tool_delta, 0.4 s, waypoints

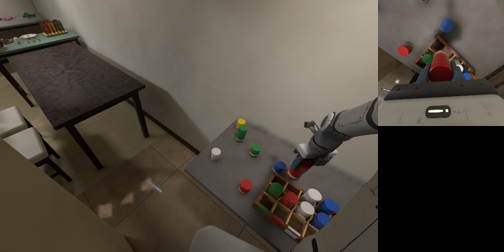R 438 559 336, -1 100 1, 100 0 9, 48. Base. Camera 773, 0 71 71, 100 0 0

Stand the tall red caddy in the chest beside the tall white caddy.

R471525545500500506493 B501500500
